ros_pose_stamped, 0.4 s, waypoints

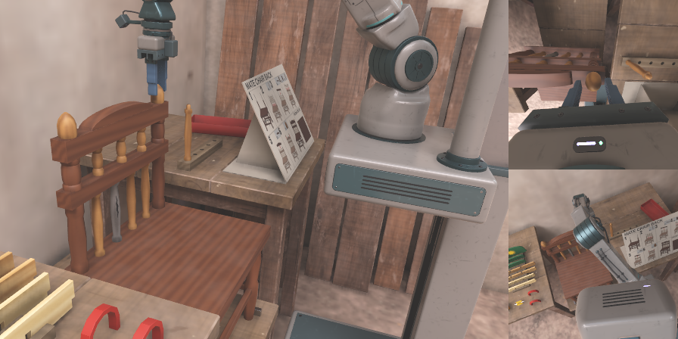R 604 91 1037, 0 0 -100, 10 -100 0, 44. Base. Camera 109 996 1255, 24 -90 -38, -96 -29 8
pose: {position: {x: 0.6038, y: 0.0914, z: 1.0370}, orientation: {x: 0.999, y: 0.049, z: 0.001, w: 0.001}}
gripper: {position: 0.0439}
base: {forward: 0.0000, left: 0.0000, turn_left: 0.000}

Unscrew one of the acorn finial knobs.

pose: {position: {x: 0.6041, y: 0.0910, z: 1.0181}, orientation: {x: 0.929, y: 0.369, z: 0.003, w: 0.001}}
gripper: {position: 0.0259}
base: {forward: 0.0001, left: 0.0000, turn_left: 0.001}
